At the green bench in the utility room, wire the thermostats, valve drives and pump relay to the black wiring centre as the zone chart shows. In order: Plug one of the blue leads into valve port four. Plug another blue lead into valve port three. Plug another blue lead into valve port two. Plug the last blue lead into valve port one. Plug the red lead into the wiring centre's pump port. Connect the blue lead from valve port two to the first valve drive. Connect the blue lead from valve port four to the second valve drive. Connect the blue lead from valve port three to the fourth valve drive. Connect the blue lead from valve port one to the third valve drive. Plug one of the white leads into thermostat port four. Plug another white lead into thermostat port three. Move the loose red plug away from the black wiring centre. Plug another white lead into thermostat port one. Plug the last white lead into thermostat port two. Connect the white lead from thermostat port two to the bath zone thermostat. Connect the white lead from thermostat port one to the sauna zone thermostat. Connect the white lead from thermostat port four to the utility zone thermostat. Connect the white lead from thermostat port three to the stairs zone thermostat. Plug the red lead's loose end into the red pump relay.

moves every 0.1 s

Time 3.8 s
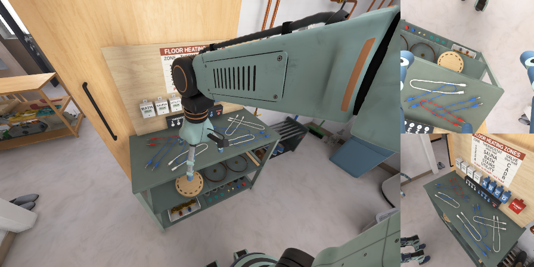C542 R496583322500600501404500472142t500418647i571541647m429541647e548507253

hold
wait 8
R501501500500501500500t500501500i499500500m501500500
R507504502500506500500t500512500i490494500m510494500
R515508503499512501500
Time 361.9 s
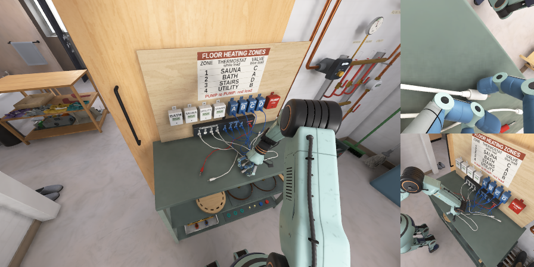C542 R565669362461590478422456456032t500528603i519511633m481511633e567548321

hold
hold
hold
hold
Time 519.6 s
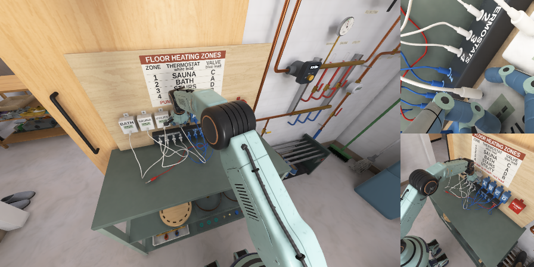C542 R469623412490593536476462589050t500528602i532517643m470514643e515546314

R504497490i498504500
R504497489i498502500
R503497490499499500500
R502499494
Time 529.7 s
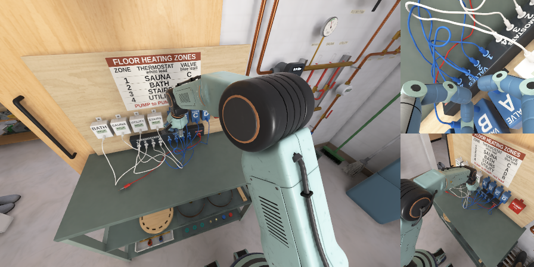C542 R466612385481592533452462579022t500491630i520511635m480512636e522525295

R463507473501469501500t500487504
R462504472500468501500
R462502472500468502500t500498500
R461501473500468502500
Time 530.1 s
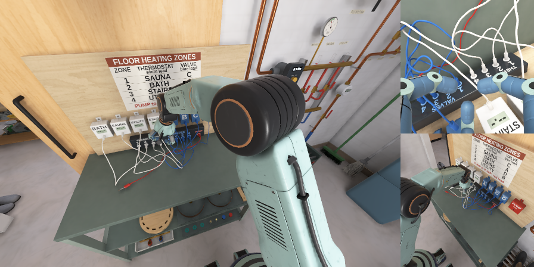C542 R450614373467592522422460549028t500478633i519511632m481511633e518526294

R460500473500468502500t500500499
R460500473500468502500
R460500473500468502500
R461502474499468502500
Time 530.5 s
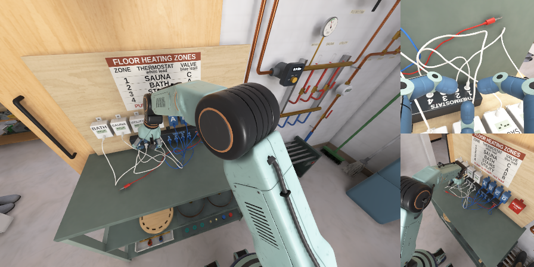C542 R432614361459591504409459507028t500478633i519511632m481511633e512530296

R460505473499468502500
R463516475499470502500
R467529478500474501500
R474541483500480501500
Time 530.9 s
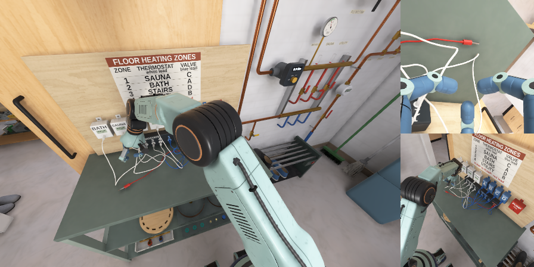C542 R416621349460591485415458468028t500478633i519511632m481511633e500541300

R482548488499486501500
R486551491499489501500
R488551492500490501500
R489549493500491501500
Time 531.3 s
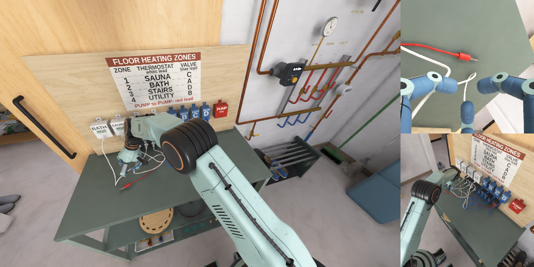C542 R409642345463590477423457452028t500478633i519511632m481511633e491554304

R489547492500492501500
R491536494500494501500
R494524496500496500500
R498512498500498500500
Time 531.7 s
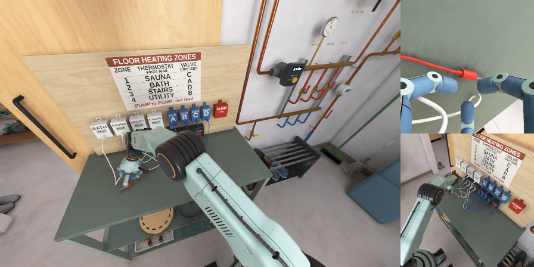C542 R405659342466590473429456445028t500478633i519511632m481511633e486566307

hold
hold
R500500500
Rt500508502
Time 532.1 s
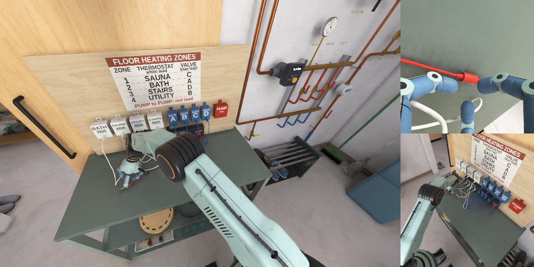C542 R405659342466590473429456445028t500478633i519511632m481511633e486567307

Rt500508506
Rt500515498
Rt500519489
Rt500519489
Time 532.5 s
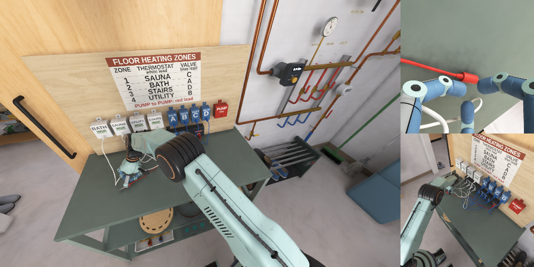C542 R405659342465590473429456445018t500494632i519511632m481511633e486567307

Rt500518487
Rt500516486
Rt500515485
Rt500514485
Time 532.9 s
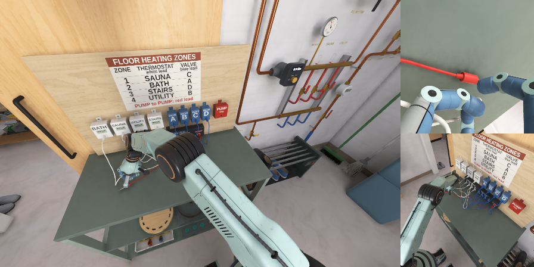C542 R405659342465590473429456445024t500515615i519511632m481511633e486567307

Rt500512486
Rt500508490
hold
Rt500502498
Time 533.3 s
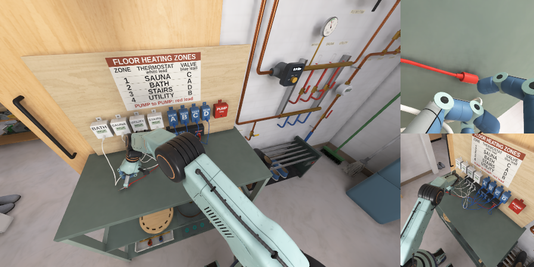C542 R405659342465590473429456445032t500527601i519511632m481511633e486567307

R500501500t500501500
R499507499500501500500t500501501
R498513497501502500500t500501502
R498515497501502500500
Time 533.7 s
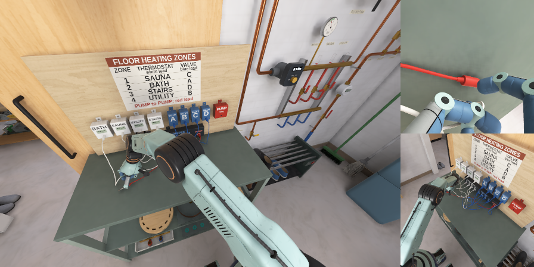C542 R404662341465590474428456446032t500528602i519511632m481511633e485567307

R499514498t500500501
R500513499
R500510500
R500506500
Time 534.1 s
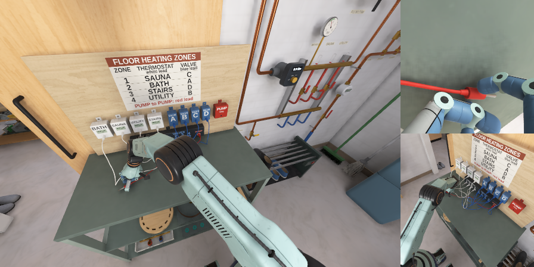C542 R404668341465590474428457446033t500528603i519511632m481511633e484570307

hold
hold
Ri493496502m506496502
hold
Ri492495499m508495499
